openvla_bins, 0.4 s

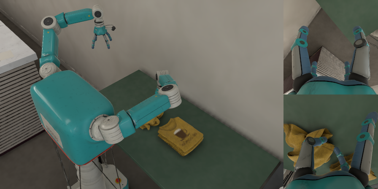R 126 53 1529, 2 74 67, 63 51 -58, 29, tips 0 -22 123, 93 0 111, 0 21 123, -93 0 111. L -265 -342 1580, 1 74 67, 69 48 -55, 126, tips 0 73 123, 73 0 123, 0 -73 123, -73 0 123. Base. Camera 1929, -1 -74 -67

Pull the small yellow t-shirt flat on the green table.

128 147 145 128 124 125 60 128 128 128 129 128 127 128 128 128 127 128 127 128 128 128 128 128 128 255 128 128 128 128 128 128 128 128 128 128 128 128 128 128 128
